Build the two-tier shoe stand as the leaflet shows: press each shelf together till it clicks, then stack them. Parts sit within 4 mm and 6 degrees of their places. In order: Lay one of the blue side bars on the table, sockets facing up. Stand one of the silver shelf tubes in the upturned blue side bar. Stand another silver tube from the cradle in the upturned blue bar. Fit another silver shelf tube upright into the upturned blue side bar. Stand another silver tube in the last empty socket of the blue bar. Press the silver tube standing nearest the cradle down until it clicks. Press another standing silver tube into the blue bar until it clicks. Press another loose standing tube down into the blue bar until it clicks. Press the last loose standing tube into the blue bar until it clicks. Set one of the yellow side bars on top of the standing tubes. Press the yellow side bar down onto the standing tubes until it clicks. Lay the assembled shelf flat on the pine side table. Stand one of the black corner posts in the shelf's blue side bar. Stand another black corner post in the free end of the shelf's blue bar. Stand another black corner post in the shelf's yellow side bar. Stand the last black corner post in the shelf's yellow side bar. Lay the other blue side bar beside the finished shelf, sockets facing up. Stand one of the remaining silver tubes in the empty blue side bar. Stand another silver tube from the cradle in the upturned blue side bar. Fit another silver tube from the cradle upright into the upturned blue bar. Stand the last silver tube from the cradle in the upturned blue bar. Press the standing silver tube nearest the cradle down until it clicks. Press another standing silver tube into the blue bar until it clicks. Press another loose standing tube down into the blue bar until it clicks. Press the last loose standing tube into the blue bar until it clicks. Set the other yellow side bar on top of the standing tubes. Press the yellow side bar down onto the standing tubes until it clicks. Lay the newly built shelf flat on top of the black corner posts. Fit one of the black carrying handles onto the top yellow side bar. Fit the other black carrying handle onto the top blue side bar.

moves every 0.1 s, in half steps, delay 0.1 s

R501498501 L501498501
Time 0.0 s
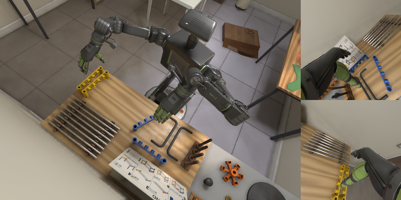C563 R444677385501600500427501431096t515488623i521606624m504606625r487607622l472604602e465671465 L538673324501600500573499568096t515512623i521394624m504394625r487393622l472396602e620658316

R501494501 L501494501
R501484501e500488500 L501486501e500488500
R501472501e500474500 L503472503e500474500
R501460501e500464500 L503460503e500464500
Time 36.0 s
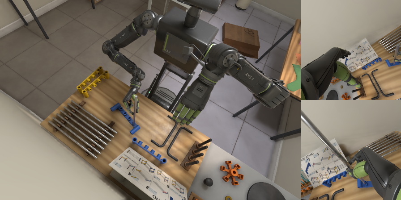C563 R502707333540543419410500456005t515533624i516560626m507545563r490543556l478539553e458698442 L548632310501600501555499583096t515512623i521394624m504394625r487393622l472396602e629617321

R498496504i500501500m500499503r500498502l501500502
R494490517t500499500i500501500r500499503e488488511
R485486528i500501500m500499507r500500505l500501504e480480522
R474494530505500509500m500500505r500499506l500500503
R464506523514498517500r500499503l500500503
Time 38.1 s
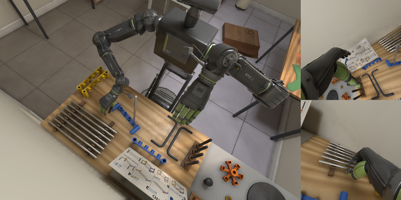C563 R459735341484594470431468435006t515532624i516562626m506544574r490540566l478539559e447680438 L548632310501600501555499583096t515512623i521394624m504394625r487393622l472396602e629617321

R456536500525496529500
R456536500523496528500
R458534501522496529500
R459532503520498528500
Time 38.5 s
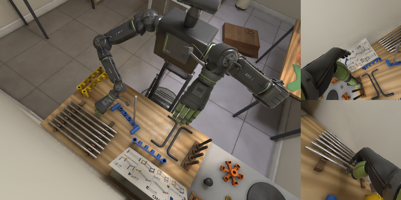C563 R448743341464592487441466427006t515532624i516562626m506544574r490540566l478539559e449681433 L548632310501600500555499583096t515512623i521394624m504394625r487393622l472396602e629617321

R469526502516498520500e511502473
R479518501511498514500
R487506501505500509500
hold
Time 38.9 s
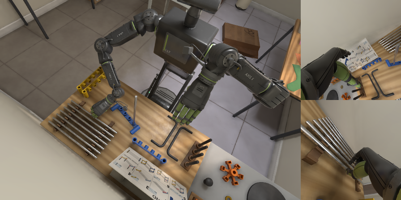C563 R440749342449586497448466422006t515532624i516562626m506544574r490540566l478539559e451682428 L548632310501600500555499583096t515512623i521394624m504394625r487393622l472396602e629617321

hold
hold
R496512501
R489524502
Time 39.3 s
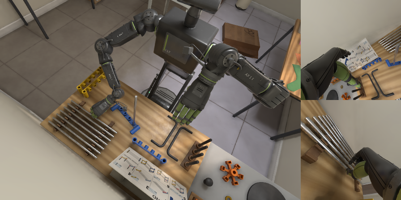C563 R439749342448585498448466422006t515532624i516562626m506544574r490540566l478539559e451682428 L548632310501600500555499583096t515512623i521394624m504394625r487393622l472396602e629617321

R484526501
R484522501
R491512503
hold
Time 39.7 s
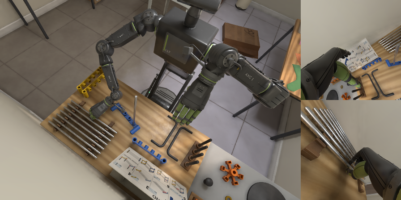C563 R436755342448585498448467422006t515532624i516562626m506544574r490540566l478539559e452685427 L548632310501600501555499583096t515512623i521394624m504394625r487393622l472396602e629617321

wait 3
Rt500504500i500495500
hold
Ri501494500
Rt501500500i500497499
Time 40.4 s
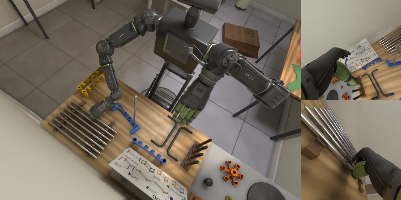C563 R436755342448585498448466422003t515534624i516559626m506544574r490540566l478539559e452685427 L548632310501600501555499583096t515512623i521394624m504394625r487393622l472396602e629617321

Rt501505498i501493497m500500499r500500499l501500499
Rt501511496i502488495m500500497r500500497l501500497
Rt501515495i502487495
Ri502488496m500500497r500500497l501500497
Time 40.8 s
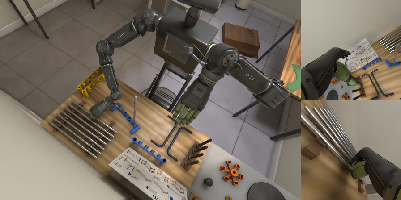C563 R436755342448585498448466422001t515534624i516557625m506544573r490540565l479539558e452685427 L548632310501600501555499583096t515512623i521394624m504394625r487393622l472396602e629617321

Rm500500497r500500497
Rt501513496m500500497r500500497l500500498
Rm500500497r500500497l500500498
hold
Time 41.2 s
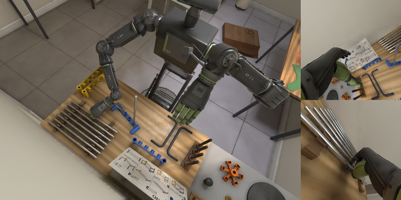C563 R436755342448585498448466422001t515535624i516557625m506544569r490540561l479540555e452685427 L548632310501600501555499583096t515512623i521394624m504394625r487393622l472396602e629617321

Rm500500497r500501497l500501498
R501494501
R501486501m500500497l500501498
R501470501m500500497r499501499
R504454502497500497500
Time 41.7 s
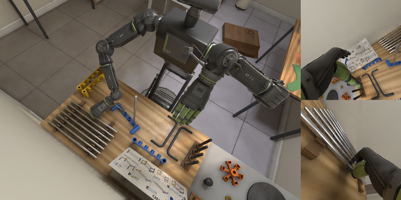C563 R436754342448585498448466422001t515535624i516557625m506544565r491541557l479541552e452684428 L548632310501600501555499583096t515512623i521394624m504394625r487393622l472396602e629617321

R511434503496500493500e478466512
R518414502493498487500m500501499r500501499l500501499e474456516
R524400502492498483500e474454522
R525396504492500483500e478456521
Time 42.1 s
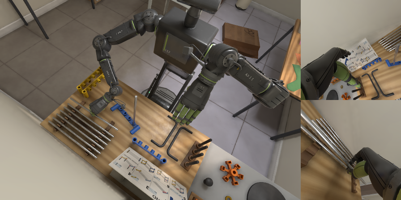C563 R438741342453588495446467422001t515535624i516557625m507545563r490542557l478541551e448678431 L548632310501600501555499583096t515512623i521394624m504394625r487393622l472396602e629617321

R525396504492500483500e481458518
R524396502492500483500e484456512
R527398502491500481500
R528396501491500481500
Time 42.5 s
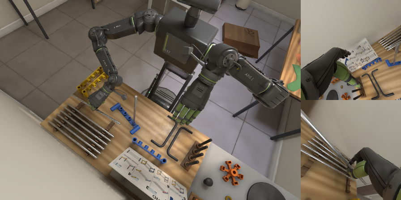C563 R444719342465593489442469424001t515535624i516557625m507545562r490542556l478542551e443668436 L548632310501600501555499583096t515512623i521394624m504394625r487393622l472396602e629617321

R531408504489500477500
R537426504487500471500
R538452505484500468500
R538476503481500468500e497496520
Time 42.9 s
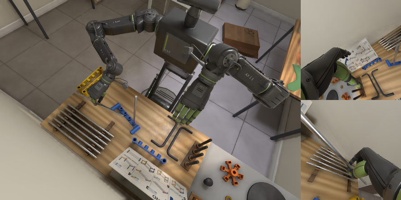C563 R452700342481596481437474427001t515535624i516557625m507545562r490542556l478542551e441662439 L548632310501600501555499583096t515512623i521394624m504394625r487393622l472396602e629617321

R537492504481502468500
R537496504481502468500
R538500505481500468500
R539500504481500468500
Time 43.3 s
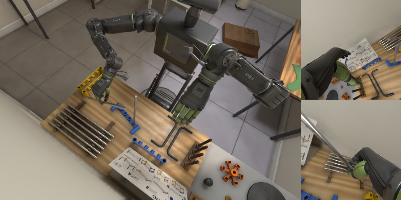C563 R461697342504595468431480431001t515535624i516557625m507545562r490542556l478542551e440662444 L548632310501600501555499583096t515512623i521394624m504394625r487393622l472396602e629617321

R539500504481500468500
R542500504478500468500
R542502504478500468500
R542500504480500470500
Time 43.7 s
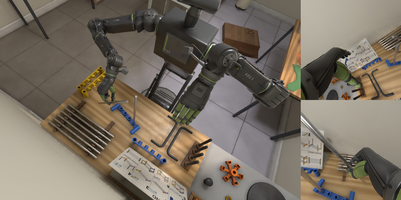C563 R470697342526585454427487433001t515535624i516557625m507545562r490542556l478542551e441667449 L548632310501600501555499583096t515512623i521394624m504394625r487393622l472396602e629617321

R545500504480500470500
R545502504478498471500e508522517
R547504503478498471500
R548504504478498471500
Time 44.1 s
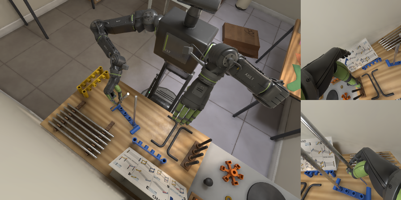C563 R480697342544569442424494435001t515535624i516557625m507545562r490542556l478542551e442672454 L548632310501600501555499583096t515512623i521394624m504394625r487393622l472396602e629617321

R548502504478498471500
R545502504480498472500
R535508503484498480500
R520516501492498488500
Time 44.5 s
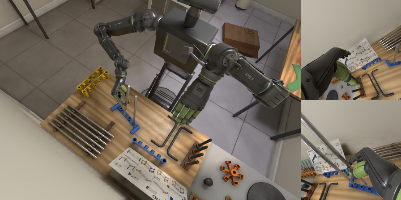C563 R491697342558548434425500434001t515535624i516557625m507545562r490542556l478542551e446681458 L548632310501600501555499583096t515512623i521394624m504394625r487393622l472396602e629617321

R507516502t503513496r500501500
R503508503
hold
hold
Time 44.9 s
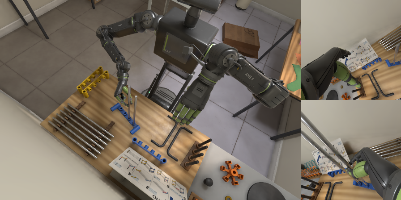C563 R493700342560542432425501434001t516535624i516557625m507545562r490543556l478542550e448685459 L548632310501600501555499583096t515512623i521394624m504394625r487393622l472396602e629617321

Rl501499502
hold
hold
Rl501499501
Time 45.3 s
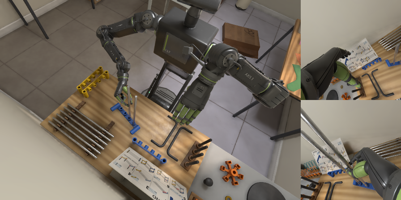C563 R493700342560542433425501434001t516535624i516557625m507545562r490543556l479541552e448685459 L548632310501600501555499583096t515512623i521394624m504394625r487393622l472396602e629617321

hold
Rl501499501
hold
hold
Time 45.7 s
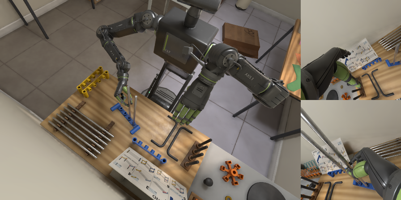C563 R493700342560542433425501434001t516535624i516557625m507545562r490543556l479540553e448685459 L548632310501600501555499583096t515512623i521394624m504394625r487393622l472396602e629617321

hold
R500502500497500503500
R499504499
R499502499498500504500
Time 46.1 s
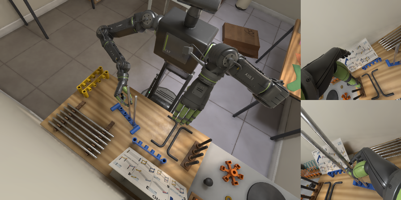C563 R493700342560542432425500434001t516535624i516557625m507545562r490543556l479540553e448685459 L548632310501600501555499583096t515512623i521394624m504394625r487393622l472396602e629617321

R500502500500502503500
R501508501
R501514501
R501516501
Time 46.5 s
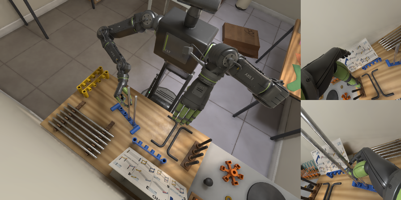C563 R493702342559543432425499434001t516535624i516557625m507545562r490543556l479540553e449687459 L548632310501600501555499583096t515512623i521394624m504394625r487393622l472396602e629617321

R500514503
R498512504499500499500
R498508504
R500502503
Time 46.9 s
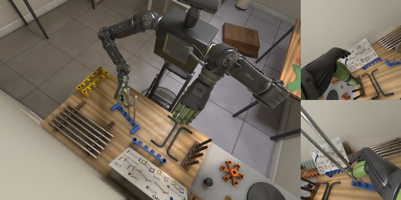C563 R493705342559542431425499434001t516535624i516557625m507545562r490543556l479540553e450689460 L548632310501600501555499583096t515512623i521394624m504394625r487393622l472396602e629617321

R504500502500500503500e497496497
R506500500
R503498497501500501500
R499500499501500499500
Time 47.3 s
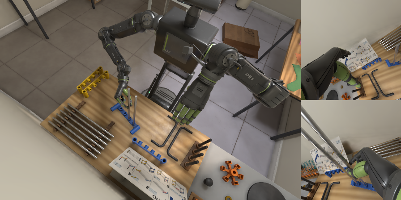C563 R493706342559543431425498434001t516535624i516557625m507545562r490543556l479540553e450688460 L548632310501600500555499583096t515512623i521394624m504394625r487393622l472396602e629617321

R497500500
R498500504
R501500507499500499500
hold
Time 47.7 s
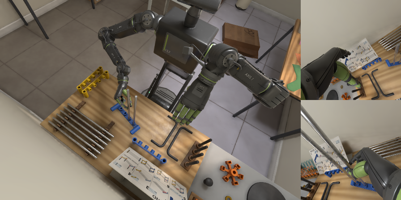C563 R493707341559543432425499434001t516535624i516557625m507545562r490543556l479540553e450688459 L548632310501600501555499583096t515512623i521394624m504394625r487393622l472396602e629617321

R503498500
R503498500501500501500
hold
hold
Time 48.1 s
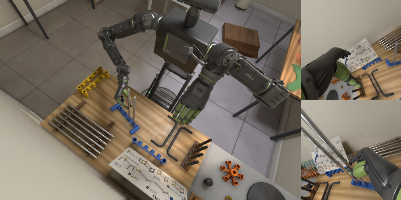C563 R493707342559543432425499434001t516535624i516557625m507545562r490543556l479540553e450689460 L548632310501600500555499583096t515512623i521394624m504394625r487393622l472396602e629617321

hold
Rt501507498i501494498l500499501
Rt501500500i500499500l500500501
Rt500498500i500502500l500501500
Rt500497500i500503500l500501500
hold
Rt500499500
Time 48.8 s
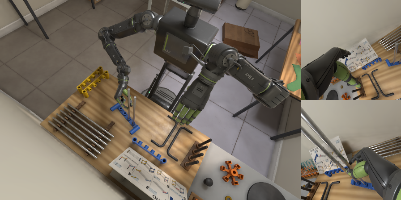C563 R493707342559543432425499434006t516532624i516560626m507545562r490543556l478540553e450688460 L548632310501600501555499583096t515512623i521394624m504394625r487393622l472396602e629617321

R496494507t500501500
R485486519
R467486523501500504500
R449494515507500513500i500501500m500499503r500499502l501500501
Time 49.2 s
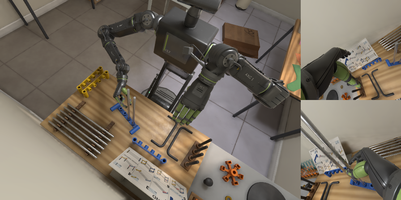C563 R491705344559543432425499434006t516533624i516561626m507545562r490543556l478540553e449687462 L548632310501600501555499583096t515512623i521394624m504394625r487393622l472396602e629617321

R433506502512500522500t500499500m500500504r500498504l500500503
R427518489518502527500i499501500m500499508r500497504l500500503
R431524485520502530500m500499504r500499506l500500503
R440526488519502532500m500500502
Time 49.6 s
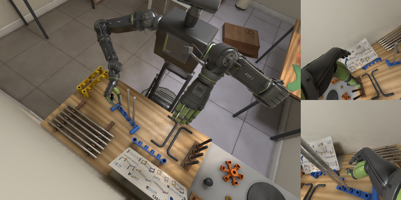C563 R476708344550559437425493434006t516532624i515562626m507544569r490540561l478540556e445678463 L548632310501600500555499583096t515512623i521394624m504394625r487393622l472396602e629617321

R447528490519502532500m500499504r500501503l500500502e488476473
R451530489520502533500r500500502e491484467
R454530489520502533500e495494466
R456532489519502532500m499501502l501500501e498498466
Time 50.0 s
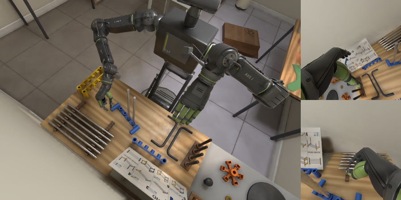C563 R463716341532578447427485433006t516532624i515562626m507543573r490541565l478540558e443673457 L548632310501600500555499583096t515512623i521394624m504394625r487393622l472396602e629617321

R456532489519502532500r500500501
R459532489520502533500l500499501
R461534490520502533500l500499501
R464532490519502532500
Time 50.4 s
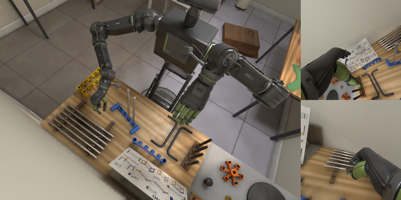C563 R452724339511591459431478431006t516532624i515562626m506544574r490540566l479539559e443673450 L548632310501600500555499583096t515512623i521394624m504394625r487393622l472396602e629617321

R464534490519502532500
R466536490519502532500
R468536492519502532500
R468536492520502533500
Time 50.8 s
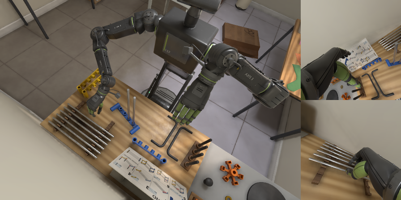C563 R443733337489596473436472428006t516532624i515562626m506544574r490540566l479539560e444675442 L548632310501600500555499583096t515512623i521394624m504394625r487393622l472396602e629617321

R471536492520502533500e514510454
R476538492519502532500e516510452
R480540494519502532500
R492542497519502532500
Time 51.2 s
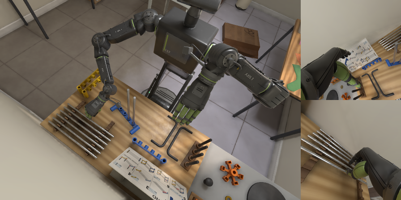C563 R436741336465593487443468424006t516532624i515562626m506544574r490540566l479539560e447678433 L548632310501600500555499583096t515512623i521394624m504394625r487393622l472396602e629617321

R500538500515502527500
R503530500511502520500
R503516500507500513500
hold
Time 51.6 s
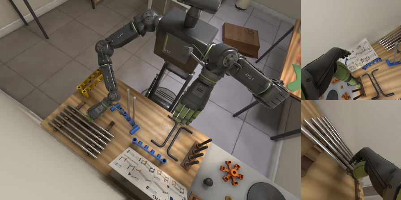C563 R435749336449586497448466422006t516532624i515562626m506544574r490540566l479539560e452683425 L548632310501600501555499583096t515512623i521394624m504394625r487393622l472396602e629617321

hold
hold
R494512503
R486524502
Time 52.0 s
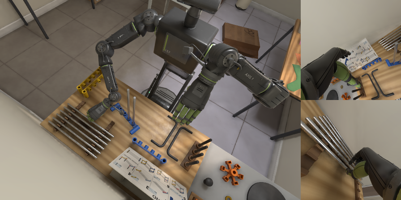C563 R435749336448585498448466421006t516532624i515562626m506544574r490540566l479539560e453683424 L548632310501600500555499583096t515512623i521394624m504394625r487393622l472396602e629617322

R483526502
R486520502
R493512501
hold
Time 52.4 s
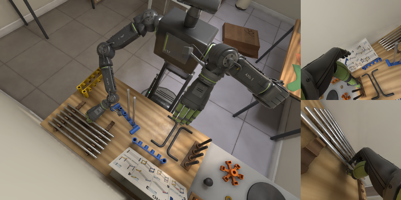C563 R432755336448585498448466421006t516532624i515562626m506544574r490540566l479539560e454686424 L548632310501600501555499583096t515512623i521394624m504394625r487393622l472396602e629617321

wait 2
R500498503t500503501i501494500
hold
Rt500504500i501494500
Rt499502499i500498499
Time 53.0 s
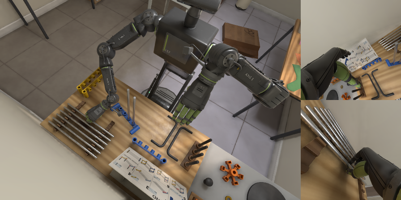C563 R432755336448585497448466421003t516533625i516559626m506544574r490540566l479539560e455686424 L548632310501600501555499583096t515512623i521394624m504394625r487393622l472396602e629617321

Rt500507498i501493498m500500499r500500499l500500499
Rt501512496i502488495m501500497r500500497l501500497
Rt501516495i502485494
Rm500500497r500500497l501501497
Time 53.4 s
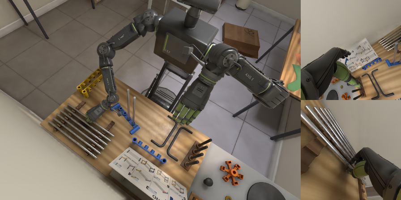C563 R431755336448585498448466421001t515535624i516557626m506544573r490540565l479539559e454686424 L548632310501600501555499583096t515512623i521394624m504394625r487393622l472396602e629617321

Rm500500497r500500497l501500497
Rm500500497l500500498
Rm500500497r500500497l500500498
hold
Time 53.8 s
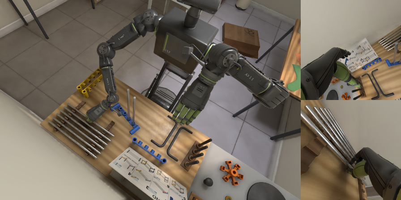C563 R431755336448585498448466421000t515535624i516556625m507544569r491540561l479539555e454686424 L548632310501600501555499583096t515512623i521394624m504394625r487393622l472396602e629617321

Rt502515495m500500497r500500497l500501498
R501492501
R501484501m500500497r499501498l500501498
R500470503
R504456504499500496500m500501497l500501499e483474505
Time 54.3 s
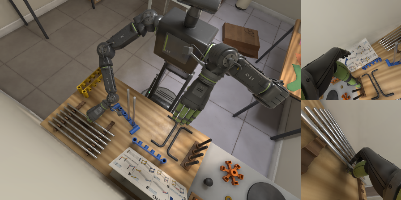C563 R432754336448585498448466421000t515535624i516556625m507544565r490540558l479540552e454685424 L548632310501600501555499583096t515512623i521394624m504394625r487393622l472396602e629617321

R510434505496502493500i502487495r500501499
R517414506493502487500
R522402509492500483500
R524396511491500481500r500502499e472452529
